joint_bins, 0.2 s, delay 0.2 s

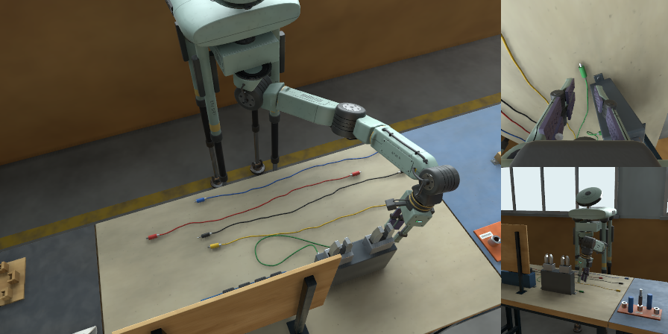R joints -41 92 66 44 -86 -108 -71, 864 192 92, 0 -20 -98, 91 -40 9, 34. Torso joints 602. Base. Camera 1176 -351 1099, -57 19 -80, 37 93 -4

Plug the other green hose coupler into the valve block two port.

128 127 128 129 129 129 128 66 128 128 128 128
